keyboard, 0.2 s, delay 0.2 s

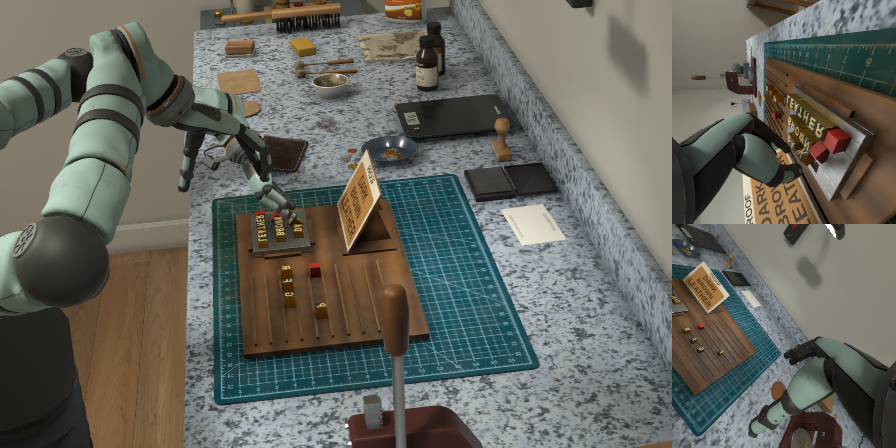R -182 626 1248, 0 100 0, 96 0 27, 81, tips 13 -10 103, 18 89 104, 3 90 105. L -134 893 1648, 64 77 6, -9 0 100, 10, tips 13 -23 104, 13 -55 105, 6 -37 62. Base. Camera 952, -3 49 87, 100 6 0

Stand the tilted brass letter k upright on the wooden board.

L> f5 x8 thumb 0 -1 0 index 0 2 0 middle 0 0 -1
